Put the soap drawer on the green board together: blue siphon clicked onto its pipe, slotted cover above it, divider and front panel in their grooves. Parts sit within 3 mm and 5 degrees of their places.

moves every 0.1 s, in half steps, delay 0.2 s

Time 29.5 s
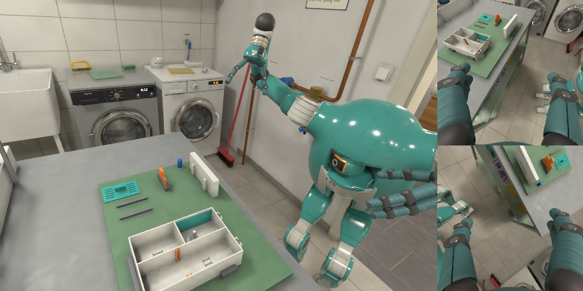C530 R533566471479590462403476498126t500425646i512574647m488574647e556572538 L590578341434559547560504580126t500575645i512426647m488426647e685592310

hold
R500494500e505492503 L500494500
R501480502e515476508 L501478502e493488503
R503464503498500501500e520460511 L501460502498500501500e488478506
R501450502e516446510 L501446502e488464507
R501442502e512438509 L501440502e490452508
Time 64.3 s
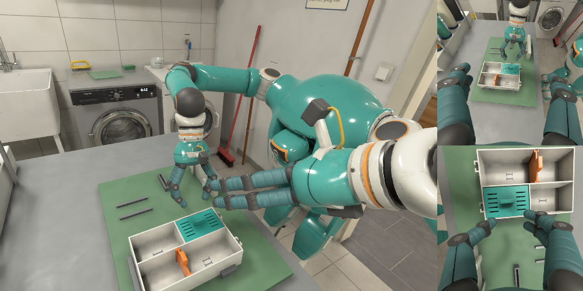C530 R494607366509594467412491453045t500468645i512530647m488531647e473555458 L521557317454559566584504555126t500575645i512426647m488426647e602573289

R508496608506498501500e500480593
R508496608506500501500
R508496608508500502500
R507498597508498502500
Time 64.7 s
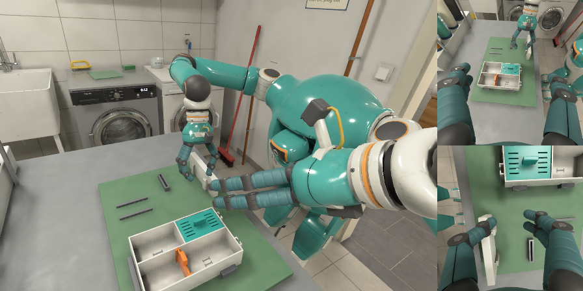C530 R495606390507595471413492452045t500468645i512530647m488531647e473551479 L521557317454559566584504555126t500575645i512426647m488426647e602573289

R505504582506498501500
R504510557
R503512530
R501508512
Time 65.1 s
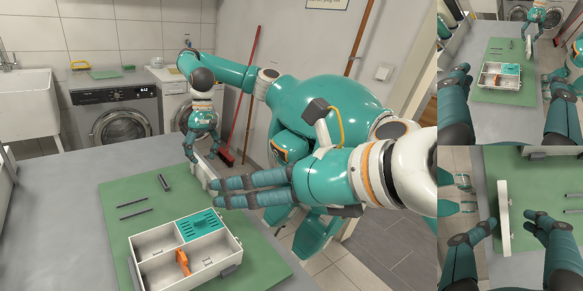C530 R497606408506597475413493451045t500468645i512530647m488531647e476550495 L521557317454559566583504555126t500575645i512426647m488426647e602573289

R499504502502500501500
hold
hold
hold
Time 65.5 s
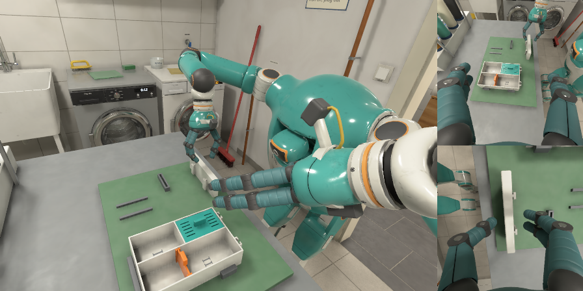C530 R497607409506597475413493451045t500468645i512530647m488531647e477550496 L521557317454559566583504555126t500575645i512426647m488426647e602573289

R500514500t500505500i500495500m500495500
R500528500499502497500
R502534501i500495500m500495500
R500534500t500505500i500495500m500495500
R502528501t500505500i500495500m500495500
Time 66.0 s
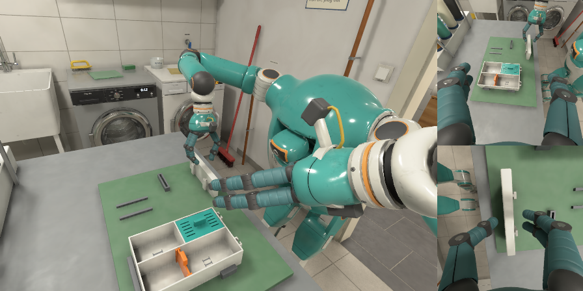C530 R497611409507597475413494452037t500472645i512527647m488527647e476553497 L521557317454559566584504555126t500575645i512426647m488426647e602573289

R500516500i500495500m500495500e500500500
R500506500t500504500i500495500m500495500
R500502500t500504500i500495500m500495500
Rt500504500i500495500m500495500
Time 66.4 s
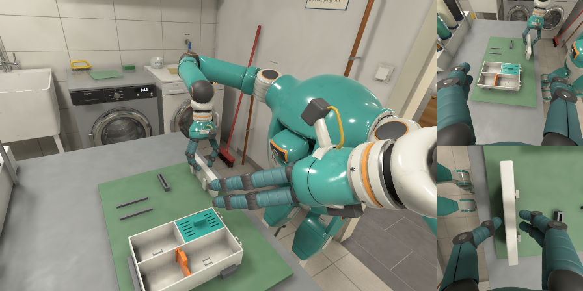C530 R497616409507597475413494452027t500477645i512521647m488522647e476554496 L521556317454559566583504555126t500575645i512426647m488426647e602573289

Rt500504500i500495500m500495500
Rt500504500i500495500m500495500
Rt500502500i500495500m500495500
Rt500504499i500497499m500497499
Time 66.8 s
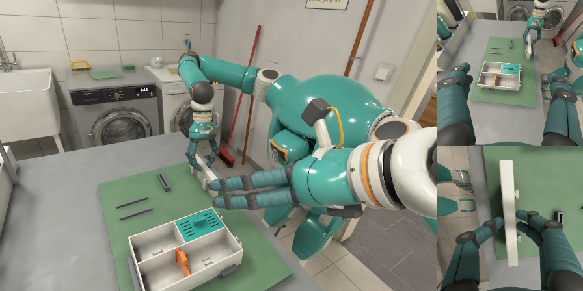C530 R497616409507597475413494452018t500481645i512517647m488517647e476554496 L521557317454559566583504555126t500575645i512426647m488426647e602573289

R501498498t500511496i500492497m500492497
R504488487t500518492i500487494m500487494
R511476468t500519491i500486494m500486494
R524468441t500520491i500485494m500485494
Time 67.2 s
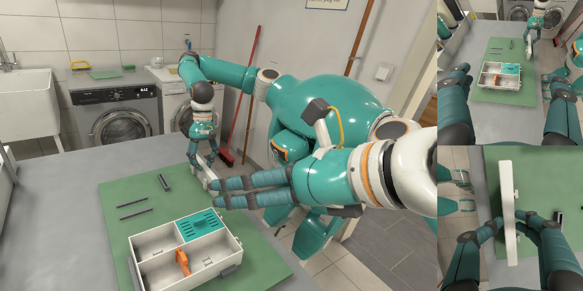C530 R497616409507597475413494452016t500482645i512515647m488515647e476554495 L521557317454559566584504555126t500575645i512426647m488426647e602573289

R534466416
R540466404t500519492
R541468400e499480382
R541468400
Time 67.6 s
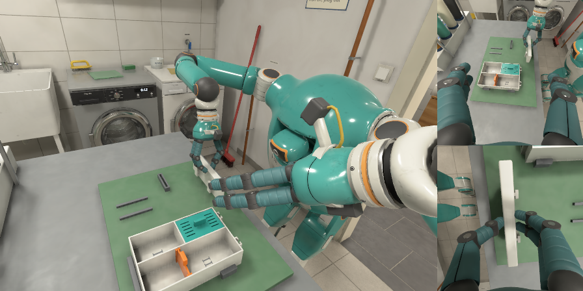C530 R503609395507597475413494452014t500483645i512515647m488515646e473552476 L521557317454559566583504555126t500575645i512426647m488426647e602573289

R540470399
R540472399
R539476401499500502500
R537486409
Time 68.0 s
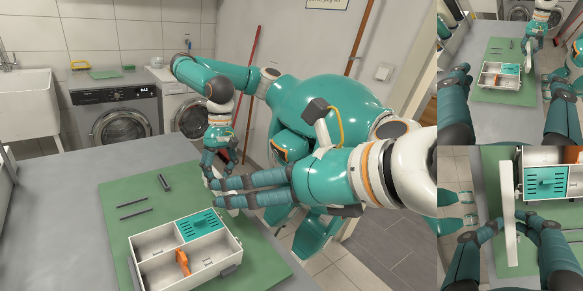C530 R511603373507597476413494452014t500483645i512515647m488514646e476549451 L521557317454559566584504555126t500575645i512426647m488426647e602573289

R533500423
R519514451
R508522479
R502516496
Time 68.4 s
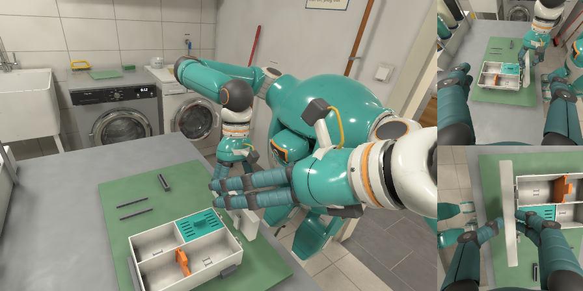C530 R519601354506597476413494452014t500483645i512515647m488515646e482549434 L521557317454559566584504555126t500575645i512426647m488426647e602573289

hold
hold
hold
hold
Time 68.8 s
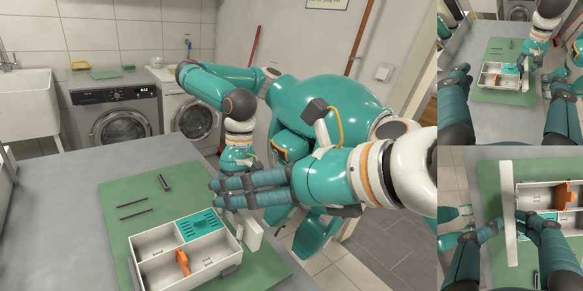C530 R519604353506597475413493452014t500483645i512515647m488514646e482550434 L521557317454559566584504555126t500575645i512426647m488426647e602573289

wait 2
R497502501
R496506500501502498500
R496510500502502496500
R499510502
R500508500
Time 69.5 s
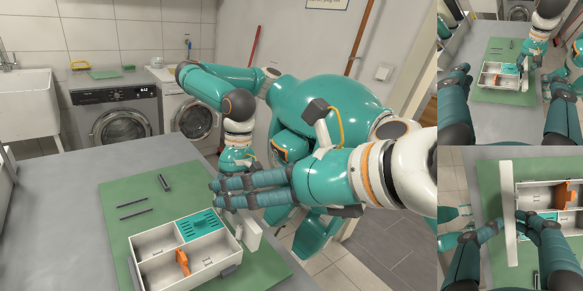C530 R519605353507597476412494453014t500483645i512515647m488514646e482551434 L521557317454559566583504555126t500575645i512426647m488426647e602573289

R500508500
R500508500
R500508500
R500508500
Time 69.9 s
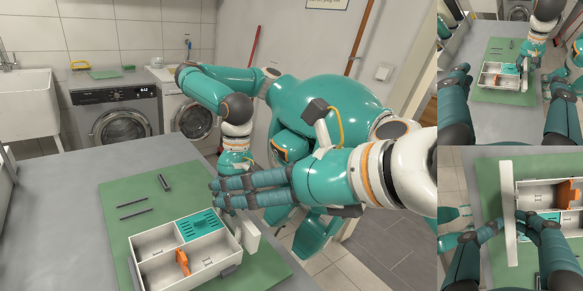C530 R519607353507597476412495453014t500483645i512515647m488514646e482552434 L521557317454559566583504555126t500575645i512426647m488426647e602573289

R500510500
R500508500
hold
hold
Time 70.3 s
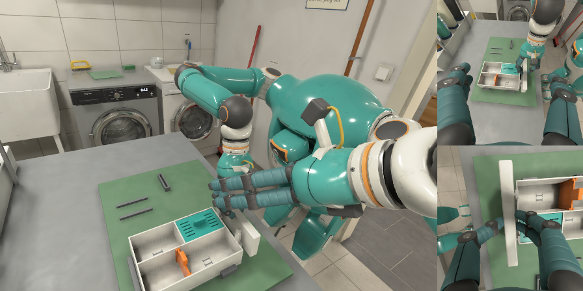C530 R519609353508597476412495453014t500483645i512514647m488515646e482553434 L521557317454559566583504555126t500575645i512426647m488426647e602573289

hold
R500512500
R500524500
R502530501
R502528501
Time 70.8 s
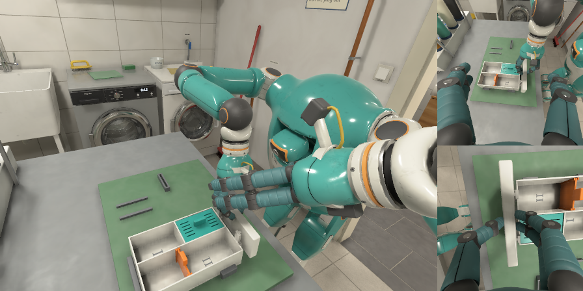C530 R519611353508597476412495453014t500483645i512514647m488515646e481555434 L521557317454559566583504555126t500575645i512426647m488426647e602573289

R500522500
R500516500
hold
hold
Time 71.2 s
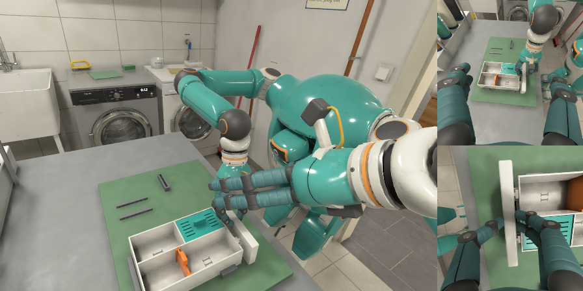C530 R519616353508597476412495453014t500483645i512514647m488515646e481557434 L521557317454559566583504555126t500575645i512426647m488426647e602573289

Rt500514494i500489496m500489496
R500500500t500505499i500496499m500496499
Rt500499500i500501500m500501500
Rt500498500i500502500m500502500
Rt500497500i500503500m500503500
R500498500t500496500i500504500m500504500
R500486500t500493500i500508500m500508500
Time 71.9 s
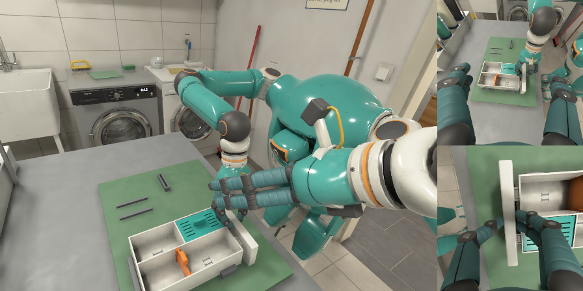C530 R519616353508597476412495453018t500481645i512517647m488517647e481557434 L521557317454559566583504555126t500575645i512426647m488426647e602573289

R499468502t500496500i500506500m500508500e501474503
R499442511m500505500
R499426520
R500428529
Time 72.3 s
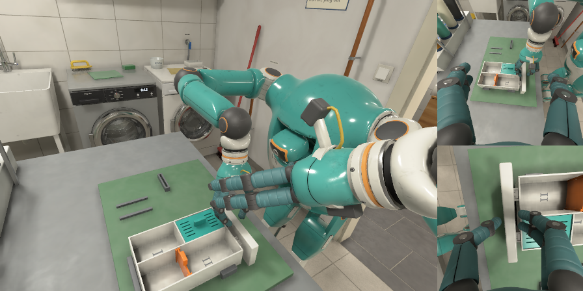C530 R519612354507597476412495453031t500475645i512523647m488523647e481553435 L521557317454559566584504555126t500575645i512426647m488426647e602573289

R497442534
R498460528
R500474518
R500488509
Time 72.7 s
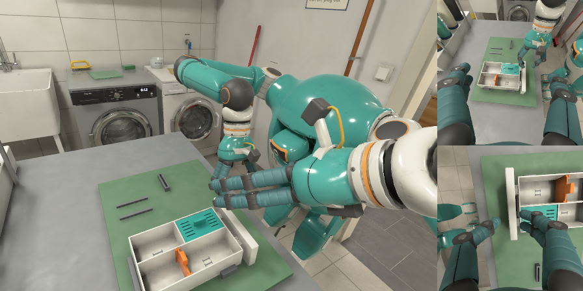C530 R518598360507597476412495453032t500475646i512524647m488524647e480546441 L521557317454559566584504555126t500575645i512426647m488426647e602573289

hold
hold
hold
hold
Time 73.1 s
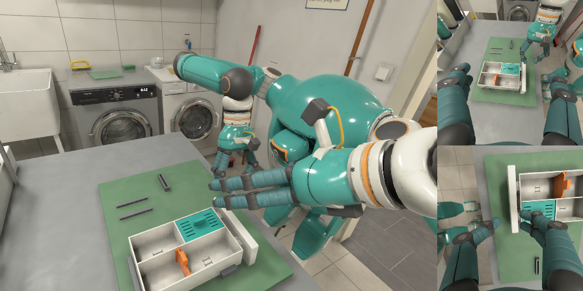C530 R518595362507597476412495453032t500475646i512524647m488524647e480545442 L521557317454559566583504555126t500575645i512426647m488426647e602573289

hold
hold
hold
hold
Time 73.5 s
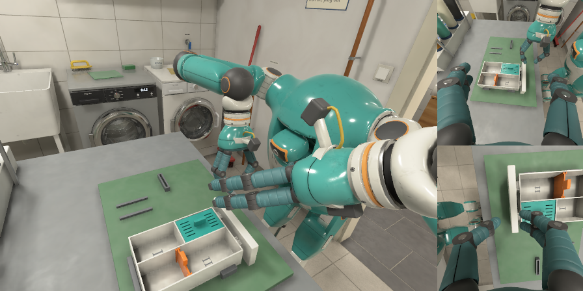C530 R518595362507597476412495452032t500475646i512524647m488524647e480545441 L521557317454559566584504555126t500575645i512426647m488426647e602573289

hold
hold
hold
hold
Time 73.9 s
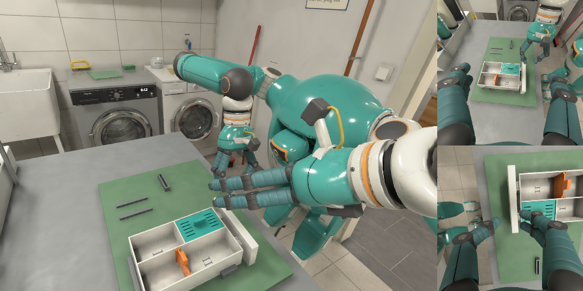C530 R518595362507597476412495453032t500475646i512524647m488524647e480545441 L521557317454559566584504555126t500575645i512426647m488426647e602573289

done
